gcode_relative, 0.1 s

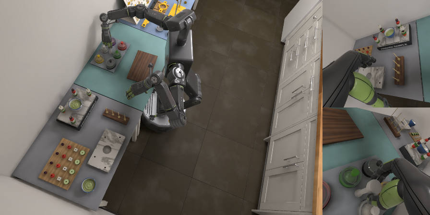R 554 -207 124, -1 0 -100, -22 98 0, 31, tips 15 24 125, 24 70 125, 6 70 126, -10 41 66, -22 39 59. L 293 369 386, 0 -1 -100, -98 -19 0, 96, tips 15 12 123, 21 -106 124, 4 -106 125, -13 -107 122, -28 -104 102. Base. Camera 278 1006 1593, -11 -41 -91, -99 -2 12

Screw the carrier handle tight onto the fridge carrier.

T1 G91 G1 X0.0 Y0.0 Z0.0 A-0.2 B-0.2 C-6.7 S15.8
T1 M100 (thumb) 0.4 4.3 -0.9
T1 M100 (index) -0.9 -0.9 -0.4
T1 M100 (middle) 0.0 -0.9 -1.2
